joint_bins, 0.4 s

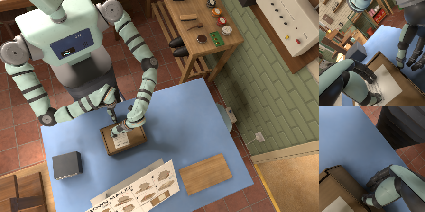R joints 58 19 -68 102 81 -124 -42, 427 -10 907, 81 -16 -56, -55 10 -83, 17, tips 13 24 105, 18 54 105, 3 54 106. L joints 67 23 -57 66 117 -78 -34, 506 -24 936, 1 -2 -100, 16 99 -2, 28, tips 6 -18 104, 18 -59 105, 3 -58 105. Torso joints 307. Base. Camera 786 -56 2031, -25 26 -93, 55 83 8

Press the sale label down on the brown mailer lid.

128 128 128 128 128 128 128 55 128 128 128 128 128 128 128 128 128 120 140 125 159 119 135 144 89 132 127 128 128 128 128 128 128 128 128 128 128 128
